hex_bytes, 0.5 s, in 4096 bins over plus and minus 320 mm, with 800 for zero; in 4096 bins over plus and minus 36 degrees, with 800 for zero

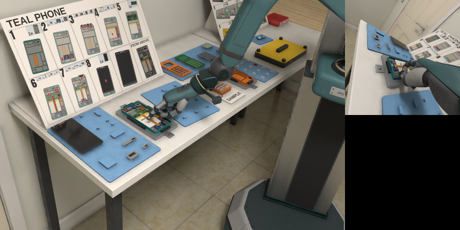R 37 696 954, -18 98 -2, -98 -18 -4, 0, tips 33 78 95, 28 116 119, 5 40 64. Base. Camera 1507, 4 58 81, 100 -7 0

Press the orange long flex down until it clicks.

80282C755800800800FFF8008008007FD7E7808800800800800800800
